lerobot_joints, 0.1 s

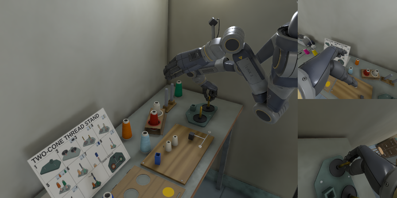R joints 3 45 8 21 -33 -95 138, 473 -338 74, -4 -1 -100, -76 -64 4, 1, tips 14 37 124, 24 53 125, 5 53 126, -10 43 56, -22 42 51. L joints -70 34 55 133 -36 -92 39, 452 119 452, 44 -41 -80, -73 -69 -4, 96, tips 15 12 123, 21 -106 124, 4 -106 125, -13 -107 122, -28 -104 102. Torso joints 781. Base. Camera 78 919 865, 47 -71 -53, -84 -54 -2
{"right_j1.pos": 3.1, "right_j2.pos": 44.7, "right_j3.pos": 8.4, "right_j4.pos": 21.2, "right_j5.pos": -33.1, "right_j6.pos": -94.9, "right_j7.pos": 137.8, "right_grip.pos": 1, "right_thumb_x.pos": 13.7, "right_thumb_y.pos": 37.2, "right_thumb_z.pos": 124.2, "right_index_x.pos": 24.2, "right_index_y.pos": 53.3, "right_index_z.pos": 125.0, "right_middle_x.pos": 5.3, "right_middle_y.pos": 52.7, "right_middle_z.pos": 125.6, "right_ring_x.pos": -10.3, "right_ring_y.pos": 43.0, "right_ring_z.pos": 55.7, "right_little_x.pos": -21.9, "right_little_y.pos": 41.9, "right_little_z.pos": 50.7, "left_j1.pos": -69.8, "left_j2.pos": 34.2, "left_j3.pos": 54.6, "left_j4.pos": 133.1, "left_j5.pos": -36.4, "left_j6.pos": -92.3, "left_j7.pos": 39.1, "left_grip.pos": 100, "left_thumb_x.pos": 15.0, "left_thumb_y.pos": 12.0, "left_thumb_z.pos": 123.1, "left_index_x.pos": 21.1, "left_index_y.pos": -105.6, "left_index_z.pos": 124.2, "left_middle_x.pos": 4.0, "left_middle_y.pos": -106.2, "left_middle_z.pos": 125.3, "left_ring_x.pos": -12.6, "left_ring_y.pos": -106.9, "left_ring_z.pos": 121.5, "left_little_x.pos": -28.2, "left_little_y.pos": -104.4, "left_little_z.pos": 102.2, "t1.pos": 781.2, "forward.pos": 0.0, "left.pos": 0.0, "turn_left.pos": 0.0}

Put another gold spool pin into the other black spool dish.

{"right_j1.pos": 3.2, "right_j2.pos": 45.1, "right_j3.pos": 8.3, "right_j4.pos": 20.1, "right_j5.pos": -33.1, "right_j6.pos": -94.5, "right_j7.pos": 138.2, "right_grip.pos": 0, "right_thumb_x.pos": 13.8, "right_thumb_y.pos": 36.2, "right_thumb_z.pos": 124.2, "right_index_x.pos": 24.2, "right_index_y.pos": 54.5, "right_index_z.pos": 125.0, "right_middle_x.pos": 5.3, "right_middle_y.pos": 53.9, "right_middle_z.pos": 125.6, "right_ring_x.pos": -10.6, "right_ring_y.pos": 43.3, "right_ring_z.pos": 55.4, "right_little_x.pos": -21.5, "right_little_y.pos": 41.9, "right_little_z.pos": 50.7, "left_j1.pos": -69.8, "left_j2.pos": 34.3, "left_j3.pos": 54.6, "left_j4.pos": 133.0, "left_j5.pos": -36.4, "left_j6.pos": -92.2, "left_j7.pos": 39.1, "left_grip.pos": 100, "left_thumb_x.pos": 15.0, "left_thumb_y.pos": 11.9, "left_thumb_z.pos": 123.1, "left_index_x.pos": 21.1, "left_index_y.pos": -105.6, "left_index_z.pos": 124.2, "left_middle_x.pos": 4.0, "left_middle_y.pos": -106.2, "left_middle_z.pos": 125.3, "left_ring_x.pos": -12.6, "left_ring_y.pos": -106.9, "left_ring_z.pos": 121.5, "left_little_x.pos": -28.2, "left_little_y.pos": -104.3, "left_little_z.pos": 102.2, "t1.pos": 781.1, "forward.pos": 0.0, "left.pos": 0.0, "turn_left.pos": 0.0}
